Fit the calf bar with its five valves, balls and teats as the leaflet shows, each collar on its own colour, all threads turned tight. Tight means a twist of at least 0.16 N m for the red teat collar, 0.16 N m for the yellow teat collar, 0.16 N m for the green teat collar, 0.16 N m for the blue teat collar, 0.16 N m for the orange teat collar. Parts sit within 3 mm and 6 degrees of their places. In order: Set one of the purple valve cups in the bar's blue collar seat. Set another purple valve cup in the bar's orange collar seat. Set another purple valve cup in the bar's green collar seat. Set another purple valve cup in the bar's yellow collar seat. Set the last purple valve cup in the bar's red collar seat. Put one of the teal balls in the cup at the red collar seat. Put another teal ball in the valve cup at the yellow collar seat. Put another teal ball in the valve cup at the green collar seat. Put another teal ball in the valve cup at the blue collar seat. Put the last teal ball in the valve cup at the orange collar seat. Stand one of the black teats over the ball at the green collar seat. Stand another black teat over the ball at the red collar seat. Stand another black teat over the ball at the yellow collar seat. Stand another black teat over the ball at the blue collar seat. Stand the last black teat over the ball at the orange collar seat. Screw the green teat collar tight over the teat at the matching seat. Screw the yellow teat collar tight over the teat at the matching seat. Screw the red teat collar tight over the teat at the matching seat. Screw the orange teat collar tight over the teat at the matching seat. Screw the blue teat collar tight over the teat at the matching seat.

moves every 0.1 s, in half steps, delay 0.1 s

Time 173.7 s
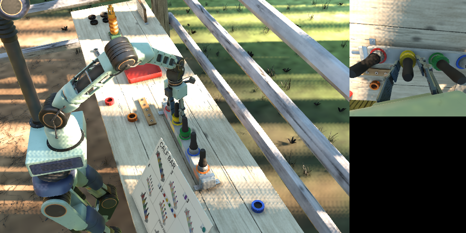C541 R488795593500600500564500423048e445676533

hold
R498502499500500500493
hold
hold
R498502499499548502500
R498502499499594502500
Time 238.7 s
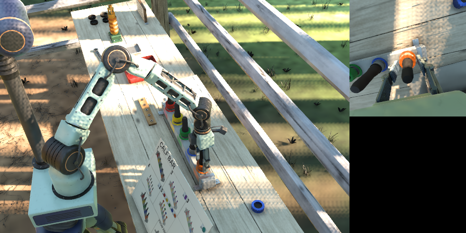C541 R513796519500600500535500406058e442675525

R500452500
R500424500
R501406498500496500508
R506404496500482500500
R518414487499464502500
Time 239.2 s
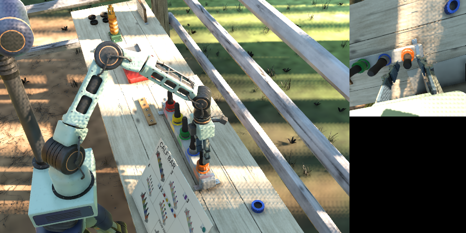C541 R513778518501600500538500408061e434666520

R540444469499436502500
R561472455499414502500
R567496451500404500500
R562508453500404500500
R558516455500404500500
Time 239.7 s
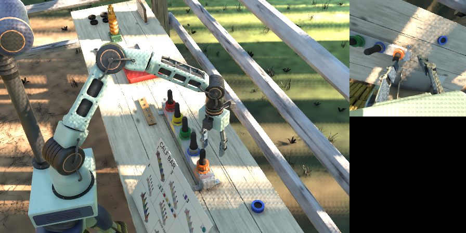C541 R526768508500600500589500454066e446667509

R556522459500404500500
R553526462500404500500
R550528463501404498500
R550532463503404499500
R548534463503404499500
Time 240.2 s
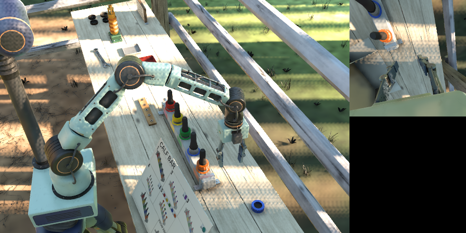C541 R540773498500600499594501534066e457673500

R548538463501404498500
R547540465501404498500e543544468
R546544467500404500500
R546550467500402500500
R547554465501404498500
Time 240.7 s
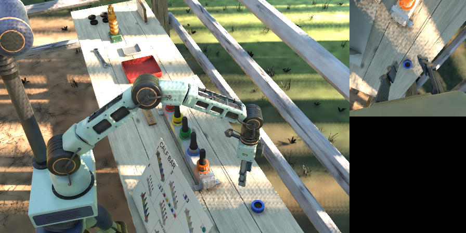C541 R553784488499600500531500595066e470685490

R544558466501406498500
R540566469501410498500
R532564476501426498500
R521548486501458498500
R510530494499482497500
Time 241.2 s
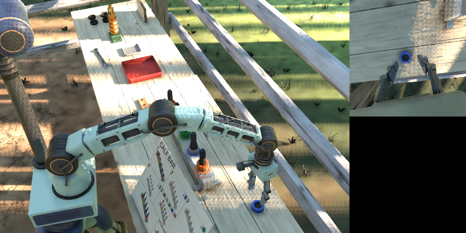C541 R564802479499600500446499584066e481706479

R505516498
R502508501
hold
hold
hold
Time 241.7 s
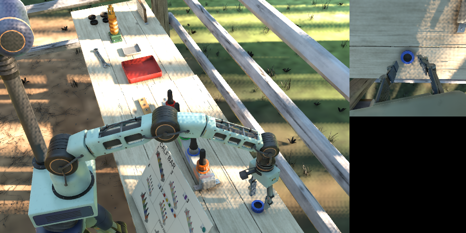C541 R565805479500600500443500582066e482707479

hold
R498514499502502501500
R497530496
R499538497500502500500
R500534500
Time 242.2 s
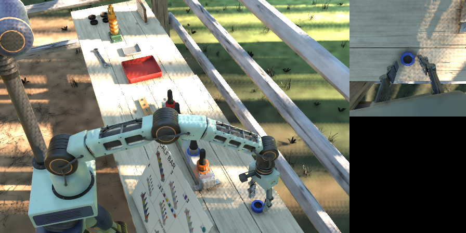C541 R565810478500600500444500583066e482710478

R499526502
R500514500
hold
hold
R500500500500500500477
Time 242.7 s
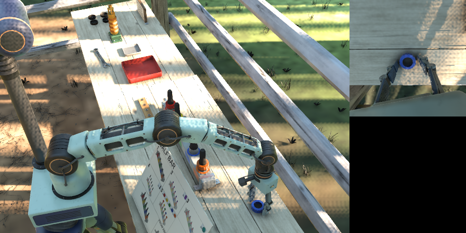C541 R565814478500600500444500583066e483712479

hold
hold
hold
hold
hold
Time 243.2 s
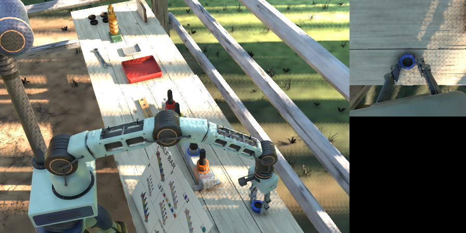C541 R565814478500600500444500583047e483712479

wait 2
R497484505500492500500
R494466517500478500500
R485446539500454500500
R476438557499432502500
R468434567499418502500
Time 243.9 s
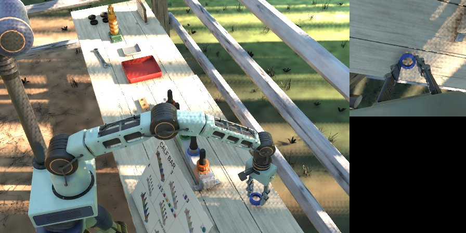C541 R563805484501600500425500567047e481705480

R463438569501412503500
R461442568502408501500
R460446562502406501500
R458450562500408500500
R456454561499408502500
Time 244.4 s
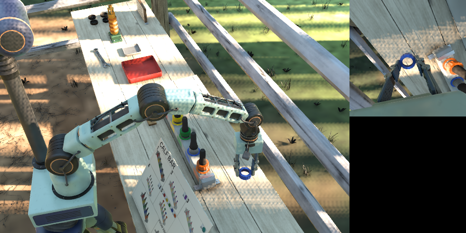C541 R552789502500600500401500488047e473689484

R454456560501406503500
R453458557502408501500
R450460555502408501500
R447460556502408501500
R443462556502408501500
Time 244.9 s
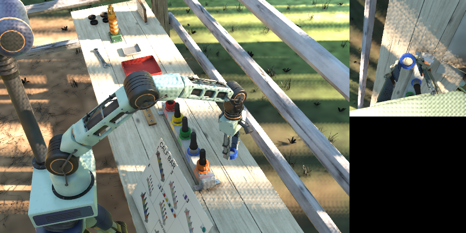C541 R539777519500600500447500415047e465677484

R439464554499408502500
R434468556499406502500e469468504
R429470556502408501500
R422472557502410501500
R420476552502416501500
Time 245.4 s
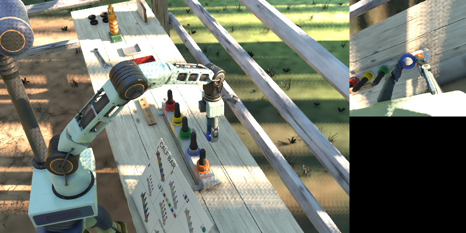C541 R519768536501600500540500408047e455666484

R429488543499436502500e482484491
R439496532499454502500e496496480
R461504519501476503500e505504480
R480508508e509506487
R494508504e510506489
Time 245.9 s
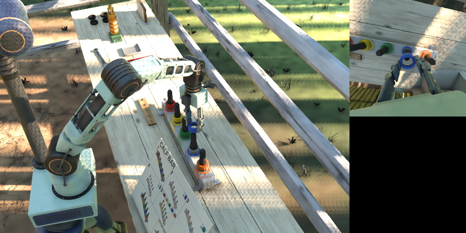C541 R506766543500600500570500429047e453664481

R499506502e509506491
Re505504494
hold
hold
R498518499
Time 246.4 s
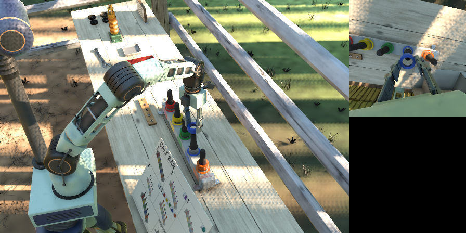C541 R505767543499600500570501428047e455665479

R496538498
R496560498
R498572499
R500572500
R497560501501500498500
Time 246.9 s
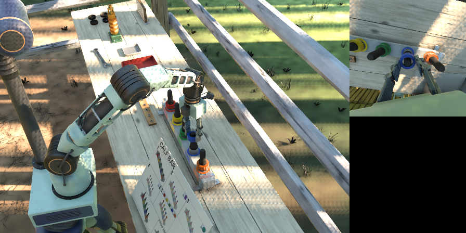C541 R505783543499600500570501428047e460671481

R498544499
R500528500
R500520500
R500520500
R500518500
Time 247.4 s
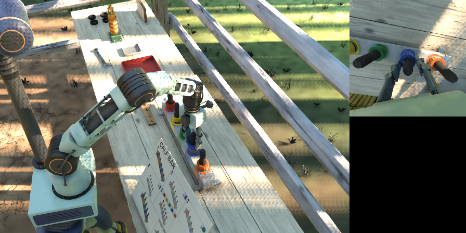C541 R505791543500600500570500428047e462673482

R500514500
R498512499
hold
hold
hold
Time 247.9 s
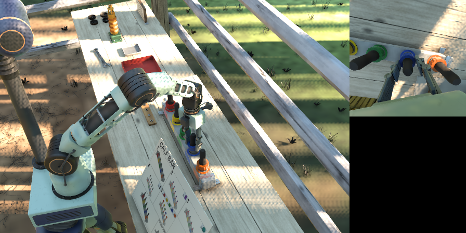C541 R504793543501600500570499428047e463674483

R500506500499550502500
R500506500499600502500
R500506500500618500500
R498506499500620500500
R496508498499620502500
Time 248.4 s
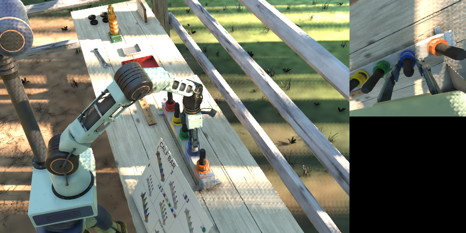C541 R505793543501600500508500400047e460672488

R499502497500620500500
R499500497500620500500
R499500497499618502500
R498500495499622502500
R498500495497620501500
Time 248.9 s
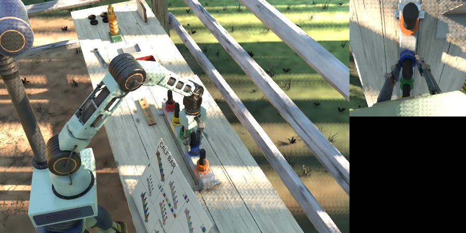C541 R505794544500600501408501460047e454668497

R498500495497620501500
R496500494497620501500
R496500494497620501500
R496500494499618502500
R494500495499620502500
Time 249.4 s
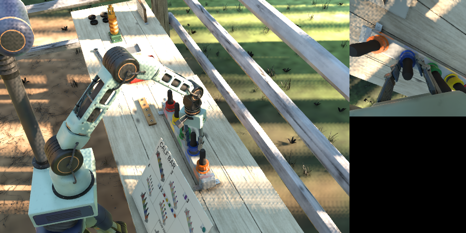C541 R505794544501600501424500565047e448667506

R494500495499620502500
R494500495498620504500
R494500495498614504500
R493500496499586502500
R493500496499558502500
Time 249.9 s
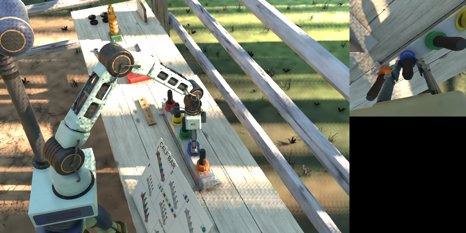C541 R505794543501600500510500599047e444668513

R495500497499542502500
R495500497499540502500
R495500497499540502500
R495500497499544502500
R495500497499572502500
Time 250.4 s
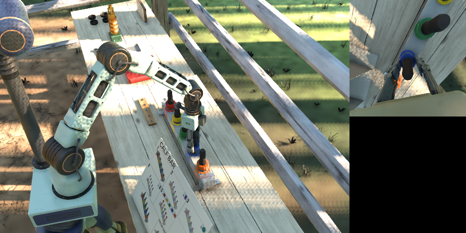C541 R505794543501600500549500587047e442669516

R495500497499602502500e478510534
R495500497500614500500
R496500500500620500500
R496500498500620500500
R496500498500620500500
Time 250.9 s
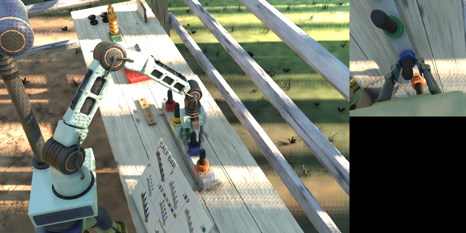C541 R505794543500600500600500507047e437671524

R498500499499618502500
R498500499499610502511
R498498499500570500500
R500498500500524500500
hold
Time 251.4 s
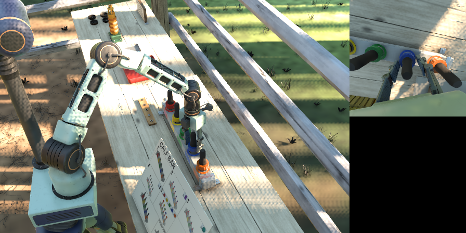C541 R504794543500600500570500428058e432675532

R502502501500492500500
R500500500500450500500
R500500500500404500500
R500500500500384500500
R500500500500382500500
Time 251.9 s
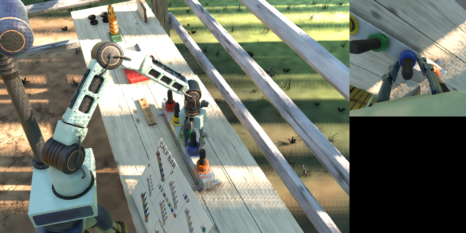C541 R504794543500600500595500469058e434673529

R499498502500384500500
R500500500500380500500
R500500500500380500500
R498500499499382502500
R500500500499382502500
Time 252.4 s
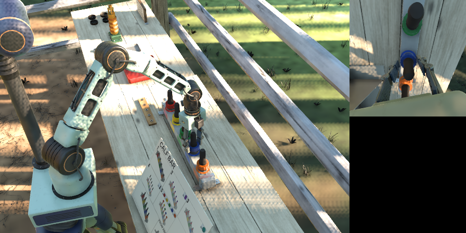C541 R504794543500600500570500572058e440669520

R500500500502380501500
R500500500502380501500e516496472
R500500500500384500500
R499500502500384500500
R500500500500382500500
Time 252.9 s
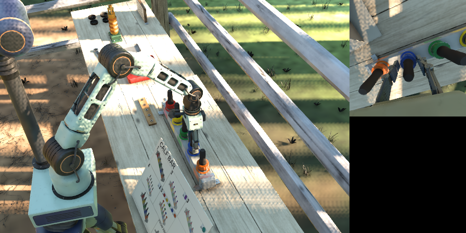C541 R504794543500600500466500594058e445668511

R500500500500380500500
R500500500500380500500
R500500500499382502500
R500500500499382502500
R500500500502382501500
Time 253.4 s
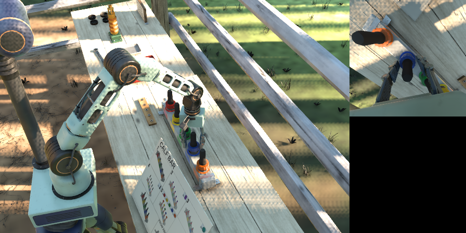C541 R505794543500600500400500498058e452668501

R498502499502382501500
R498502499500382500500
R499500502500382500500
R500500500500382500500
R501500498502382501500
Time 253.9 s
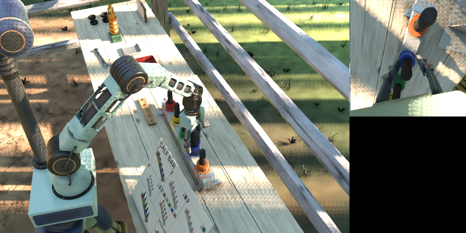C541 R504794543500600500459500409058e457670492

R500500500502382501500
R502500501500380500500
R499502502500382500500
R499500502500390500485
R498500499500432500500
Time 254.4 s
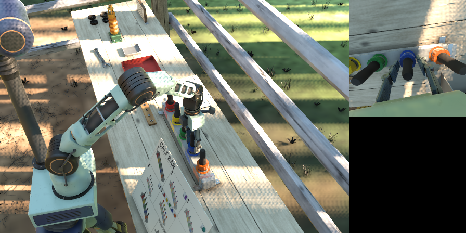C541 R504794543500600500562500422058e464675483

R500500500
hold
hold
hold
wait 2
R499502502502548501500
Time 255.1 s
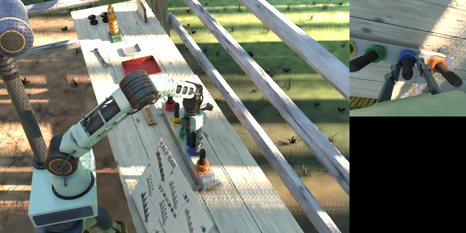C541 R505794543501600500569499428047e464675482

R499502502500598500500
R499502502500618500500
R500502500500618500500
R501502498500618500500
R501502498500620500500e477484537
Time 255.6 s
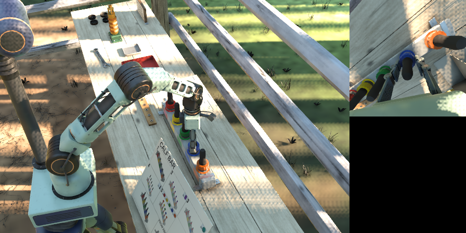C541 R504794543500600500485500401047e460672489

R499502497500620500500
R500502496500618500500
R500502496500620500500
R498502495497620501500
R499502493497620501500
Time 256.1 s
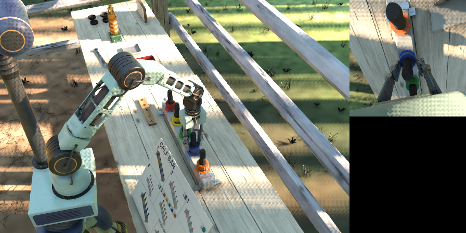C541 R505794544500600501404500471047e454669498

R497502492497618501500
R496502494497618501500
R495500493497618501500
R495500493499620502500
R495500493499620502500
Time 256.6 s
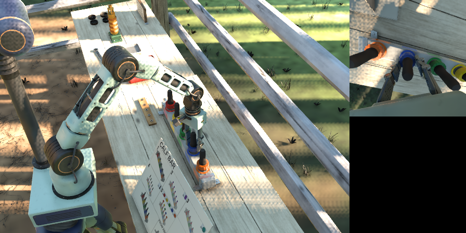C541 R505794544501600501432500573047e448668506

R492500494498618504500
R492500494498618504500
R493500496499618502500
R493500496499620502500
R492500498499618502500
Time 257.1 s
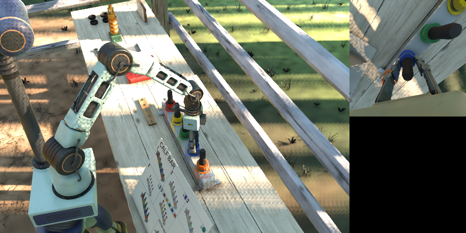C541 R505795543501600500536499593047e443668515

R492500498499620502500
R494500499499618502500
R494500499500618500500e477514537
R496500500500620500500
R497500501500620500500
